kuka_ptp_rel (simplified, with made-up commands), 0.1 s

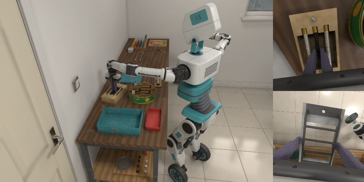R joints 123 79 -116 88 -84 96 -28, 418 -523 158, 0 0 -100, -58 81 0, 120. L joints 98 41 -116 54 108 -77 -56, 587 400 55, 0 0 -100, -91 -41 0, 13. Torso joints 344. Base. Camera -679 1252 1025, 63 -55 -54, -67 -74 -3

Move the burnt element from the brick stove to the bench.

R: PTP_REL {A1 0.01, A2 0.06, A3 0.01, A4 0.03, A5 -0.02, A6 0.00, A7 -0.03}
R: GRIP(109.6)
L: PTP_REL {A1 0.95, A2 0.17, A3 0.21, A4 0.34, A5 -0.08, A6 -0.99, A7 0.19}
L: GRIP(8.2)
